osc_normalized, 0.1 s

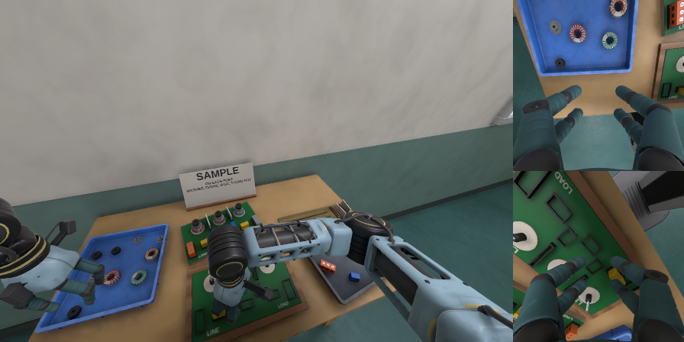R 313 8 71, 0 1 -100, -84 54 0, 32, tips 19 -24 131, 19 24 131, -19 24 131, -19 -24 131. L 347 324 175, 0 0 -100, 0 -100 0, 44, tips 19 30 131, 19 -30 131, -19 -30 131, -19 31 131. Base. Camera 139 -14 587, 80 -15 -58, -19 -98 0

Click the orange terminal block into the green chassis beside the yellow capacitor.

[0.016, -0.146, 0.000, 0.007, 0.010, -0.315, 0.41, 0.000, 0.000, 0.000, 0.000, 0.007, -0.002, 0.000, 0.000, 0.000, 0.000, 0.000, 0.000, 0.000, 0.000, 0.000, 0.000, 0.000, 0.000, 0.20, 0.000, 0.000, 0.000, 0.000, 0.000, 0.000, 0.000, 0.000, 0.000, 0.000, 0.000, 0.000, 0.000, 0.000, 0.000]
